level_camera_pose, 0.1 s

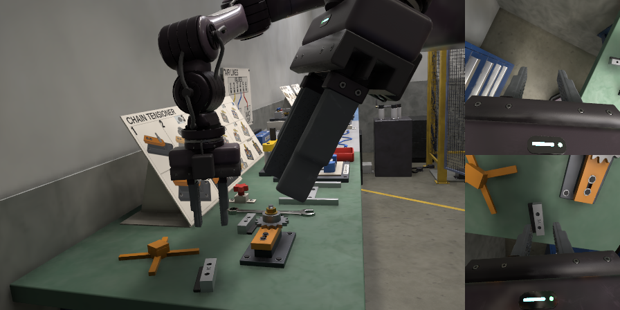R -53 217 606, 0 100 -1, 100 0 -5, 33. L 36 67 277, -49 87 -3, -7 0 100, 48. Base. Camera 319, -1 18 98, 100 8 0
R487554402500600499600500495033 L509517319451587497493500600048 B500500500

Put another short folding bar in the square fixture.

R485560398501600500600499495033
